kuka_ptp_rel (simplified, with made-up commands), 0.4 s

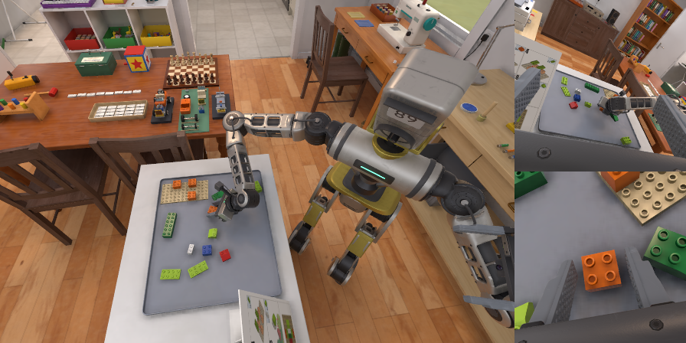R joints 67 69 -92 118 -147 99 123, 406 -422 26, 27 -66 -70, -92 -38 0, 47. L joints 37 48 27 131 -68 78 20, 329 213 431, 49 -87 -7, -81 -49 32, 110. Torso joints 355. Base. Camera 676 -11 869, -49 -36 -79, -61 79 2

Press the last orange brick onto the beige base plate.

R: PTP_REL {A1 -0.06, A2 -0.13, A3 0.03, A4 0.01, A5 -0.08, A6 0.09, A7 0.11}
R: GRIP(20.5)
